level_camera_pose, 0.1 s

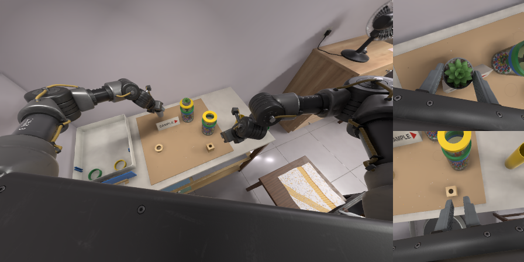R 144 555 333, -20 89 41, 89 0 45, 20. L -244 628 571, 8 87 48, 98 1 -18, 56. Base. Head 7 57. Camera 1587, 0 84 54, 100 0 0
R536639333480589541589500545020 L439657393508587548598501482056 B500500500 E500500

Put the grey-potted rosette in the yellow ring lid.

L451651389514587547596500472049
